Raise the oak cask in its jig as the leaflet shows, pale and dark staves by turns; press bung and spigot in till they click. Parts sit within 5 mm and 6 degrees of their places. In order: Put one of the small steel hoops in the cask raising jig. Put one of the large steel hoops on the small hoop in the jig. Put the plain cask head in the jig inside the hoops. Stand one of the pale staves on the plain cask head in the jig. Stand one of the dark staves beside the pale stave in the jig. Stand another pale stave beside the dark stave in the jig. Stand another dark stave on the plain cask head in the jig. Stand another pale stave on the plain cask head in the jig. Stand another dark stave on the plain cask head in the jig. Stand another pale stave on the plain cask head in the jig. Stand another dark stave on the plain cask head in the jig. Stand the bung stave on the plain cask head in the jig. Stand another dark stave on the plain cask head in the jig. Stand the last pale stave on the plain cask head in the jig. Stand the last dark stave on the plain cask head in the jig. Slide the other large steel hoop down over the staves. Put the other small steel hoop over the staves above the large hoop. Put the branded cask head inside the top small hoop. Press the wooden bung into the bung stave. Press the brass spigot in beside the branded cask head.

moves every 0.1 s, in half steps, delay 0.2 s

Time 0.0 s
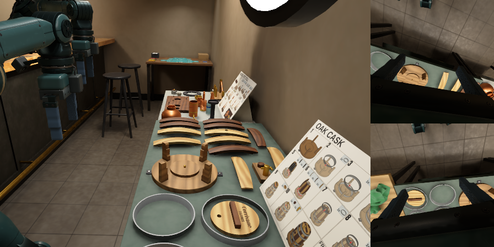C520 R432557390500600500487500599110e416514318 L416545471501600500488500599110e353492513

hold
R514498502502500490500 L514498502502500490500
R538492504502500476500 L538492504502500476500
R558486506504500462500 L558486506504500462500
R572484508506500452500 L572484510506500452500
R568484506504500454500 L568484508506500454500
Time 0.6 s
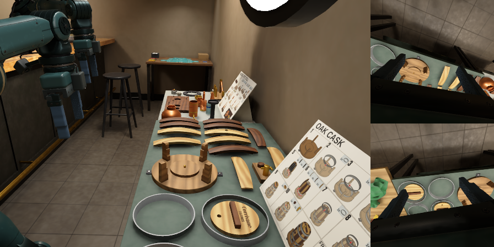C520 R439556391517599502487500599110e415513317 L424543472517598502488500599110e352492513

R554484506504500464500 L554486506504500464500
R534490504502500478500 L534490502502500476500
R514496500502500490500
R502500500 L502498500
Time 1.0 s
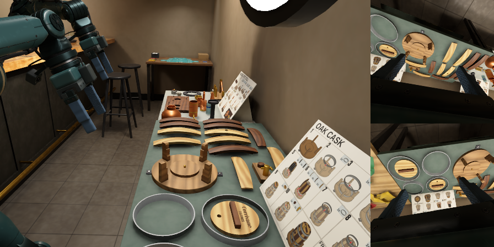C520 R451553393542591505487500599110e414511316 L435541474543590505488500599110e350493514

hold
hold
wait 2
L500500504
L498498510500500498500
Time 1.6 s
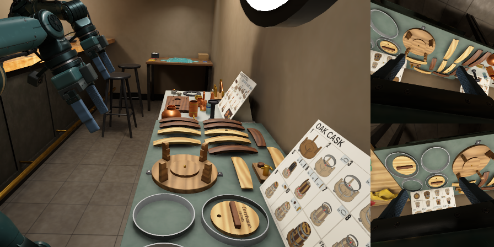C520 R452553393543590506487500599110e414512316 L436540474544590505488500599110e350493514

L498496518
L498496528500498496500e482504508
L496494536502498496500e474504510
L494492544502498494500e468508514
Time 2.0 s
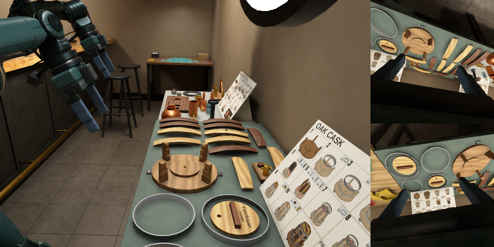C520 R452553393543590506487500599110e414512316 L435539479546588506487500599110e347494516

L492494552500496494500e464512516
L488496556500496494500e460516518
L486496560500498492500e456522520
L486500560500500492500e454526520
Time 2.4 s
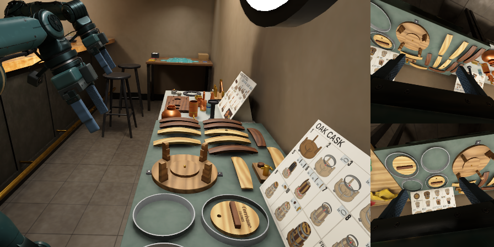C520 R452553393543590506487500599110e414512316 L433538490550586507485501599110e339496519

L484506560498500492500e456532520
L484510558498500492500e456538522
L484516556498502492500e458544522
L484522548496506492500e462550522
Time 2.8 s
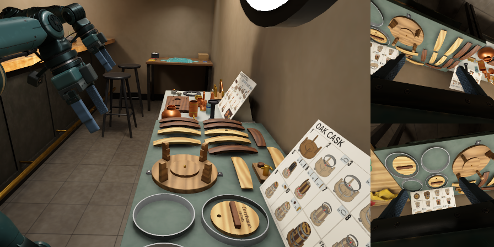C520 R452553393543590506487500599110e414512316 L430539502555583506485503599110e329504524

L486528540496508492500e468554520
L490536530496508494500e474554518
L492542522496510496500e482554516
L492546514494512498500e490554514
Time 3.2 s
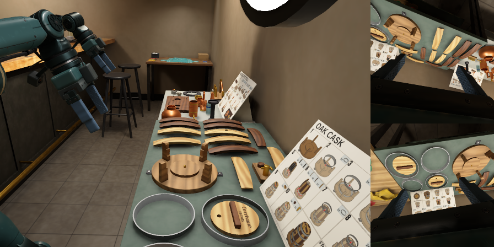C520 R451553393543590506487500599110e414512316 L426546512561579499492507599110e322516528

L494548504494512500500e494550512
L496550496494512502500e502548510
L498552490494514504500e506550510
L500552482496516506500e514542508
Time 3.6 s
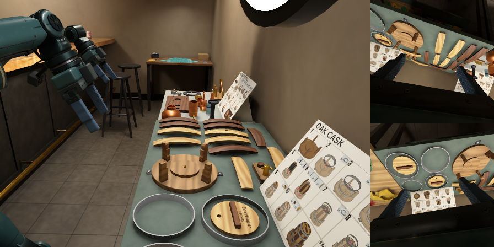C520 R451553393543590506487500599110e414512316 L425556512561579491501511599110e320528531

L502548476498518506500e518538508
L504544470498520506500e520536508
L506540466498522504500e524530506
L508536464500522504500
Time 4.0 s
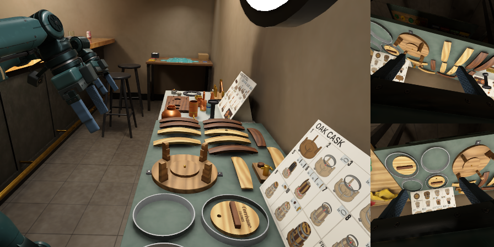C520 R451553393543590506487500599110e414512316 L426566507556581480514514598110e324537533

L508530462504522504500
L508528462506522504500e530516502
Re500496500 L506524464506522504500e530506500
L506520466506522502500e528502500
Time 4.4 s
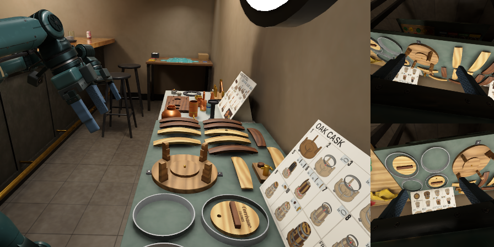C520 R451553393543590506487500599110e414511316 L428573499549583473530513594110e330541534

Re498500500 L506518466508524502500e530500500
R500500500 L504518470508522504500e530500502
Re498500500 L504512474510520502500e528494498
L502512478510516502500e524492496
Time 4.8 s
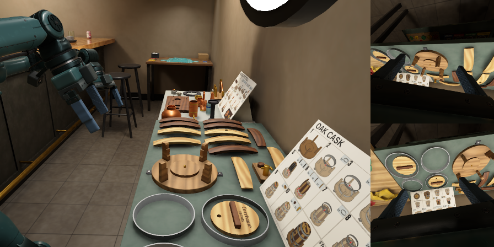C520 R451553393543590506487500599110e414511316 L429577492543585470545508589110e336542534

L502508482508514502500e520492498
Re498496500 L500508486508514502500e518490498
L502508490508512502500e518490496
L502504492506510502500e512492498
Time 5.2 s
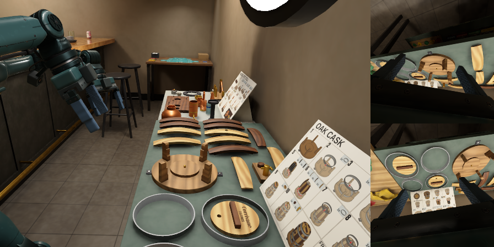C520 R451553393543590506487500599110e414510316 L430580488538588471556503583110e341540533

L500504494504508502500e510492498
L498502496504506500500
L500502498504504500500
L500502498
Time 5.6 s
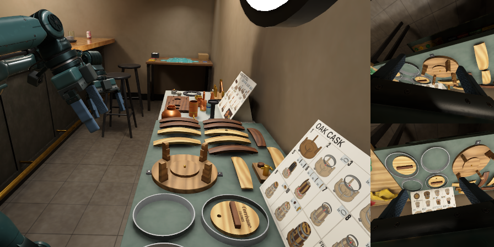C520 R451553393543590506487500599110e414510316 L430580486535590473561500579110e343538533

hold
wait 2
B501501499
B502503498
B504506496
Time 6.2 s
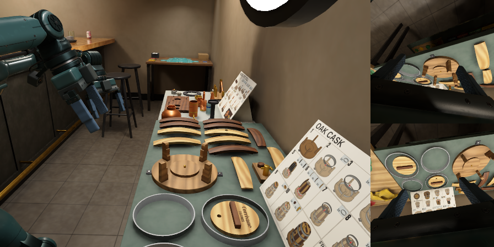C520 R451553393543590506487500599110e414510316 L430581486535590473562500579110e344538533

B505509494
B507512492
B509515491
B511518489
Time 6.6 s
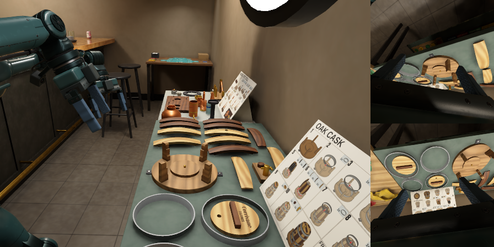C520 R453553394543590505488500599110e414510319 L433581488534590473563500578110e348538537

B513520487
B514522486
B516524484
B517527482
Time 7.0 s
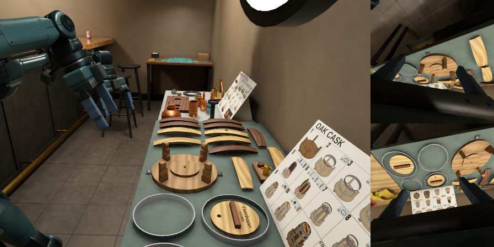C520 R457553399544590504492500600110e416510325 L440581493533590471565500576110e358538545

B518529481
B519531480
B521532479
B522534478
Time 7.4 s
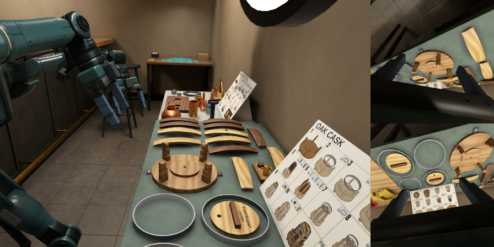C520 R463553405544590501497500600110e418510333 L452581500532590470569500572110e373538557

B523535478
B523536476
B524537476
B524537476
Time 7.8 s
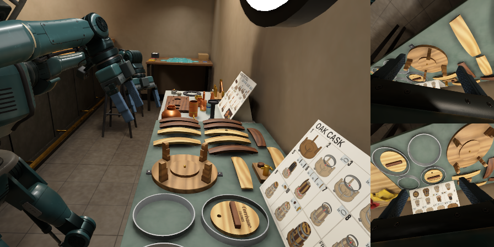C520 R472553412544590498505500600110e421510344 L468581508529590467575500566110e392538570

B525538475
B525539474
B525538475
B524537476
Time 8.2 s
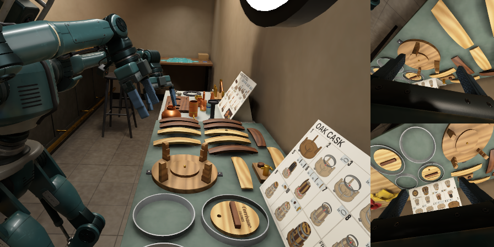C520 R481553418543590495512500599110e426510355 L483581514527590465579500561110e414538582

B524538475
B524537476
B524536476
B523535477
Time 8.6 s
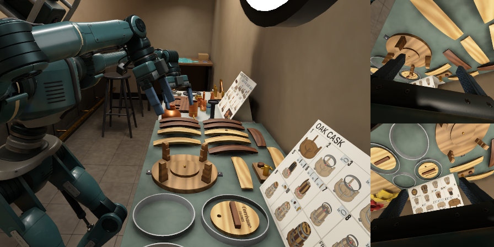C520 R491553424543590492520500598110e431510365 L501581520524590463584500555110e437538593

B522535477
B521533478
B520531480
B519529481
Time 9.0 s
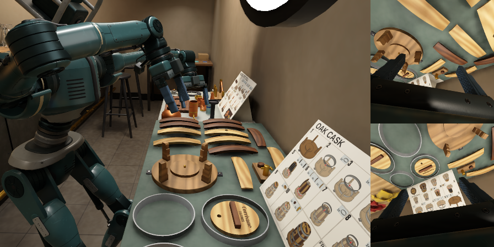C520 R501553429542590489527500596110e437510374 L517581524521590462587500549110e458538601

B517527482
B516526483
B514523486
B513521487
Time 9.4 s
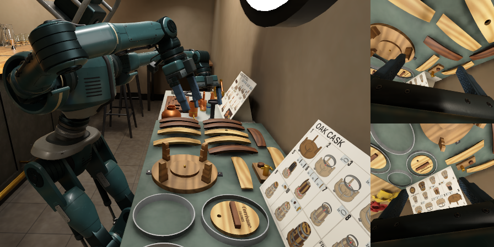C520 R510553433541590486533500595110e441510381 L532581526519590460590500543110e476538607

B511518488
B510515490
B508512492
B506510494
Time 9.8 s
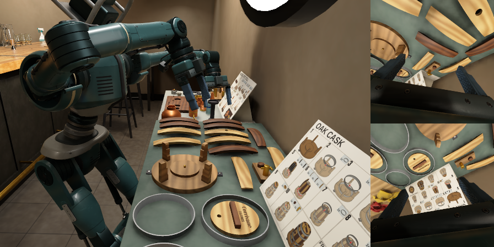C520 R515553435541590484536500593110e445510386 L540581527518590460592500540110e488538610

B504507495
B502504497
hold
hold
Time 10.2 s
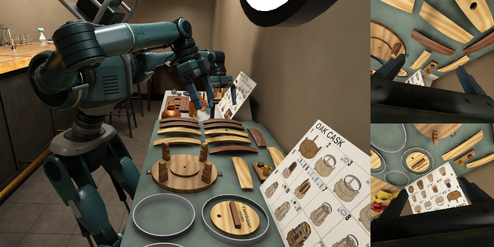C520 R517553436541590484538500593110e446510388 L545581528517590459592500538110e492538611

hold
hold
R490538492498504510460
R478576482498508520460
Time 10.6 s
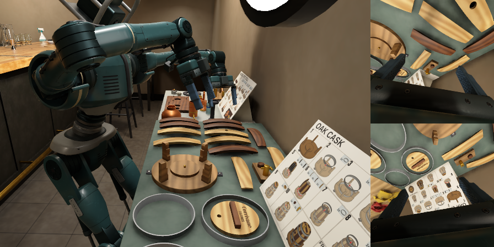C520 R517553436541590484538500593110e446510388 L545581527517590460592500538110e492538611

R472600476498510528460
R468612474498510532460
R466618474496510532460
R466614474496510530460
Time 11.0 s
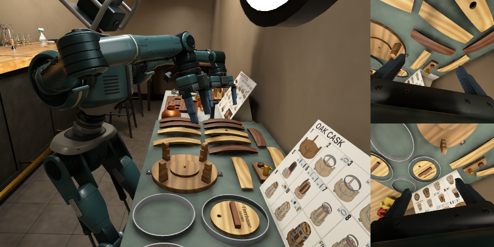C520 R511573431521596480543510590081e449518386 L545581528517590460592500538110e492538611

R466614474496512532460e518542502
R468610476498512532460
R472592480498510526464
R478574484498506520500
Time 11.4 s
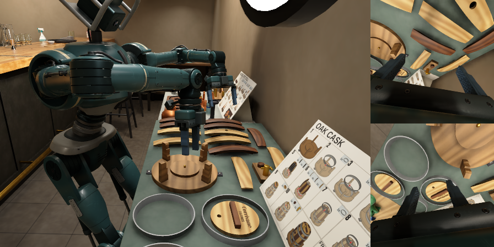C520 R505596426499597476546522586050e454529387 L545581528517590460592500538110e492538611

R488540490498504510500
hold
R500500500500500500500
hold
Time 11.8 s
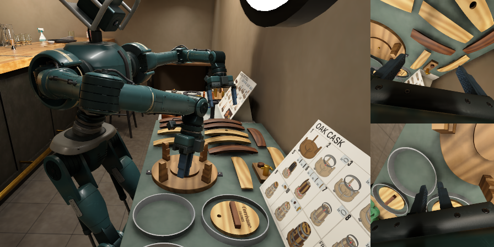C520 R501609423486596475547529583018e456534388 L545581527517590460592500538110e492538611

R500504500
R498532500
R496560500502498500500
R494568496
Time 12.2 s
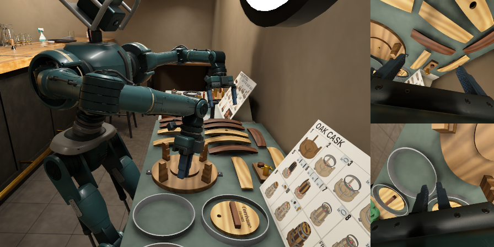C520 R500611423486596475547529584018e456536388 L545581528517590459592500538110e492538611

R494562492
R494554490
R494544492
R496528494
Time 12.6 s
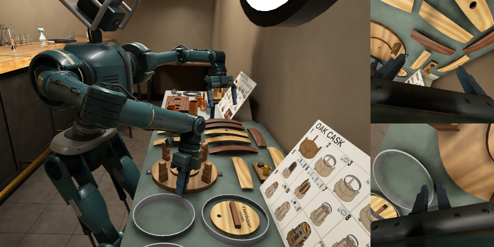C520 R499625422486596476546528584018e456543388 L545581528517590460592500538110e492538611

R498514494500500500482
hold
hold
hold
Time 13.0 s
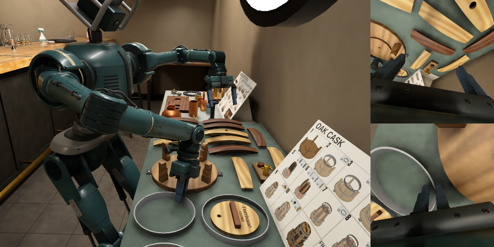C520 R499629421486596476546528584006e456545388 L545581528517590459592500538110e492538611

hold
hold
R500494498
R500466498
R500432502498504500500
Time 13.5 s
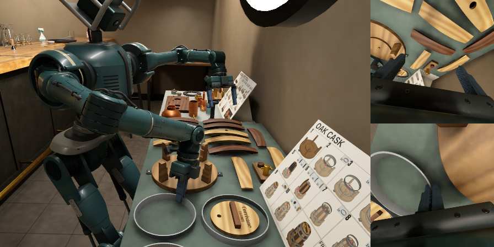C520 R499629421486596476546528584002e456545387 L545581528517590460592500538110e492538611

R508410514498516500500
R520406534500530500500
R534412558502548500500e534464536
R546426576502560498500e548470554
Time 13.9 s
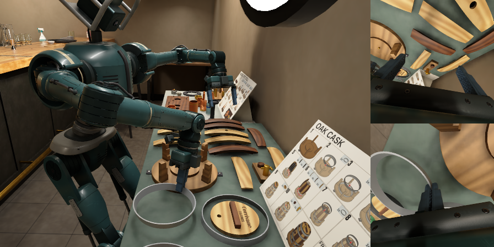C520 R501612424484596479557527578002e456537388 L545581527517590460592500538110e492538611

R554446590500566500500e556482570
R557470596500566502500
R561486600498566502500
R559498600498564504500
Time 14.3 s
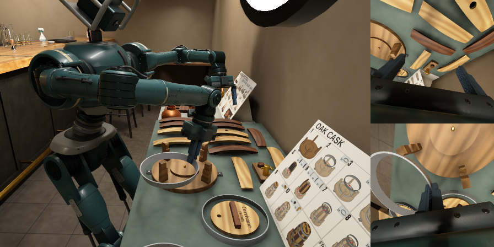C520 R510601441476596488584526547002e468534403 L545581528517590460592500538110e492538611

R550508584498550504500
R538514560500536502500
R518510528500518500500
R504504508500506500500
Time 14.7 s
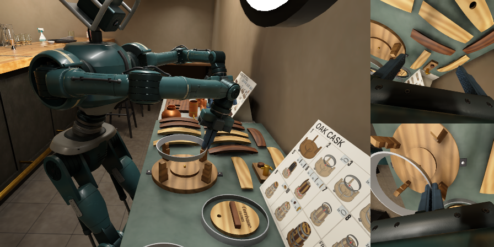C520 R522601461471596498595529507002e476538421 L545581528517590460592500538110e492538611

hold
R500498498
hold
R500504498
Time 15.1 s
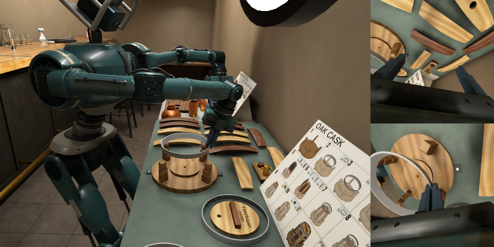C520 R524602463471596500596529502002e477539422 L545581528517590460592500538110e492538611

R500526498
R500550500498500504500
R500562500
R500564500
R500556498500500500500
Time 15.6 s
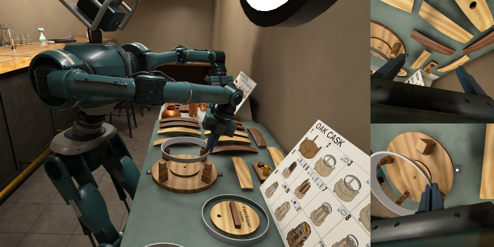C520 R524611463470595499595530502002e477544425 L545581528517590460592500538110e492538611

R500546502
R500536500
R500528500
R498518500
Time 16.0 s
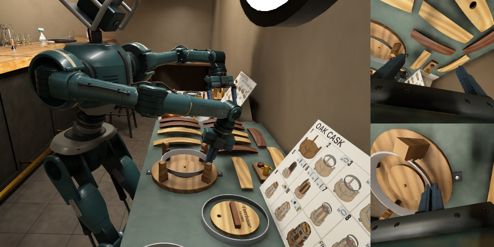C520 R524621463471596499596529502002e477550426 L545581528517590460592500538110e492538611

R498510500500500500516
hold
hold
hold
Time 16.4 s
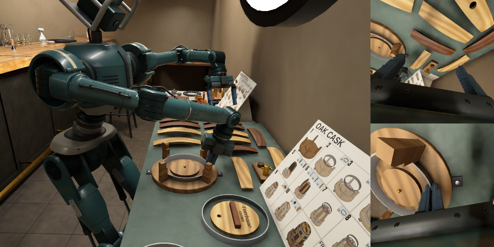C520 R523625463471596499596529502011e477552427 L545581528517590460592500538110e492538611

R506496500
R514464498
R518426494
R502410466502496496500
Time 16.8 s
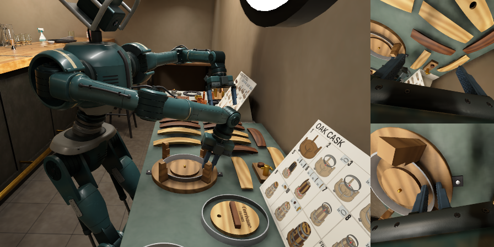C520 R525622463471596499596529502018e477550427 L545581527517590460592500538110e492538611

R480412434504492492500
R464422412504488490500
R457434404504488490500e441444388
R451448398506488490500
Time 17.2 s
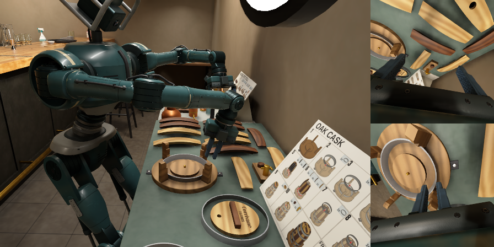C520 R522603450476597500597524508018e472538411 L545581527517590459592500538110e492538611

R447460390504486490500
R447476388504486490500
R447490386504488490500
R445498386502488490500
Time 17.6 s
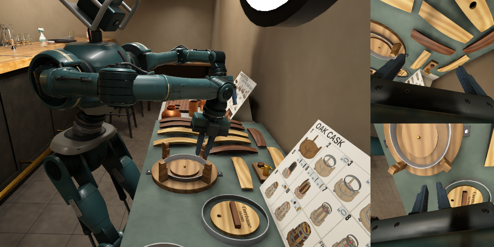C520 R511594427484599502597515518018e455531388 L545581527517590459592500538110e492538611

R445500386502488492500
R445502386502488492500
R447502386502488490500e402502457
R447502386502486490500
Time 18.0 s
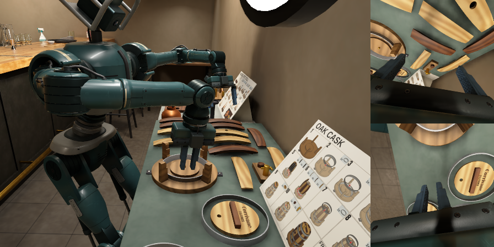C520 R499594401492600503596507527018e434533373 L545581528517590459592500538110e492538611

R447500388502486490500
R447504388502488490500
R447510386502488490500
R449520390502488490500
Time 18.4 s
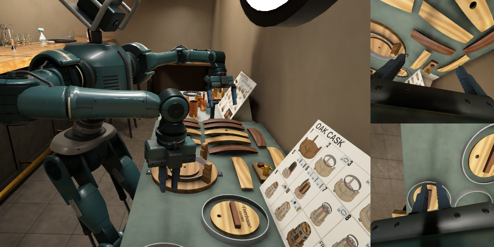C520 R488594376500600505593499537018e413535367 L545581528517590459592500538110e492538611

R449530392502488488500
R451544394502486488500
R455552402500486490500
R462548416498490490500
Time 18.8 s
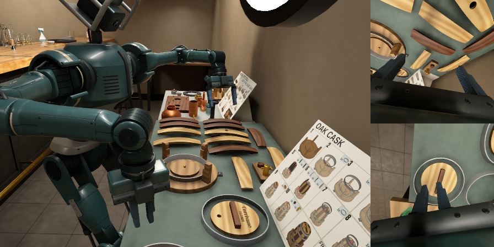C520 R478599354507600507589491544018e400539366 L545581528517590459592500538110e492538611

R470538436498492492500
R482522464
hold
R502500500500500500500
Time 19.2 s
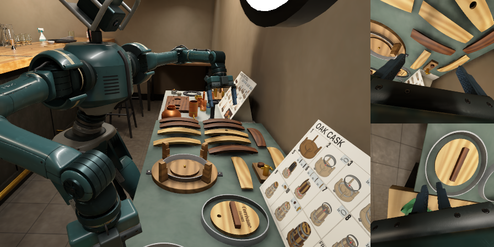C520 R470609338512599508585485551018e396542366 L545581528517590460592500538110e492538611

hold
R500500500
R500506500
R498532502e504500498
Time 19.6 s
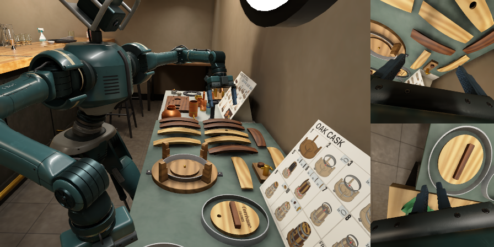C520 R470609337513599508585485551018e397542366 L545581528517590460592500538110e492538611

R498562502e508506500
R500570502e518512498
R502564504
R506552504
